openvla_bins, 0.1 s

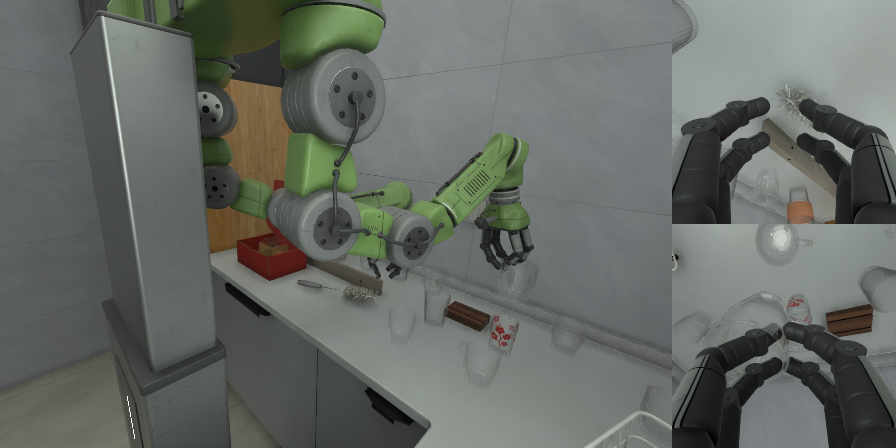R 400 90 715, 19 94 29, -49 -17 85, 0, tips 18 -8 145, 18 7 146, -18 5 146, -18 -9 145. L 151 149 958, -8 88 46, -99 -1 -14, 25, tips 18 21 147, 18 -21 147, -18 -21 147, -18 21 146. Base. Camera 554, 4 -96 -27

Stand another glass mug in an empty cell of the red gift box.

128 128 128 128 128 128 0 128 128 128 127 128 128 128 128 128 128 128 128 139 135 110 128 120 126 52 128 128 128 128 128 128 128 128 128 128 128 128 128 128 128
